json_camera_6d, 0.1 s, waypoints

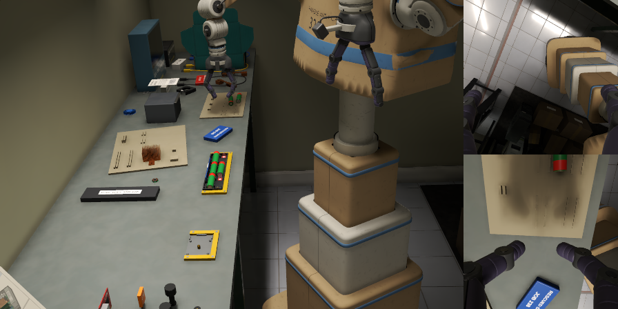R -37 -217 1825, 8 89 45, 99 -3 -10, 34, tips 0 -25 146, 0 25 147. L 235 -129 983, 8 88 46, -43 -39 81, 126, tips 0 75 146, 0 -74 147. Base. Camera 730, -8 -88 -46
{"right": {"position": [-0.037, -0.217, 1.825], "rotation": [0.078, -0.457, 0.886, 0.994, -0.033, -0.104], "gripper": 0.034, "thumb": [0.000, -0.025, 0.146], "index": [0.000, 0.025, 0.147]}, "left": {"position": [0.235, -0.129, 0.983], "rotation": [-0.898, 0.263, -0.354, -0.434, -0.385, 0.815], "gripper": 0.126, "thumb": [0.000, 0.075, 0.146], "index": [0.000, -0.074, 0.147]}, "base": [0.000, 0.000, 0.000]}

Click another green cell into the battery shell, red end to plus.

{"right": {"position": [-0.016, -0.237, 1.882], "rotation": [0.076, -0.465, 0.882, 0.996, -0.013, -0.093], "gripper": 0.034, "thumb": [0.000, -0.026, 0.146], "index": [0.000, 0.025, 0.147]}, "left": {"position": [0.235, -0.129, 0.982], "rotation": [-0.898, 0.262, -0.354, -0.434, -0.385, 0.815], "gripper": 0.126, "thumb": [0.000, 0.075, 0.146], "index": [0.000, -0.074, 0.147]}, "base": [0.000, 0.000, 0.001]}
